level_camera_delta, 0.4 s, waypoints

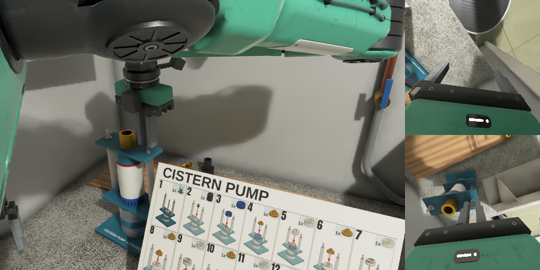R -112 334 622, 0 100 0, 84 0 -55, 15. L -386 460 440, 0 100 0, -93 0 -36, 110. Base. Camera 1402, 0 46 89, 100 0 0

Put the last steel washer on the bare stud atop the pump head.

R500504500500500500485 L500500500500500500500 B500500500
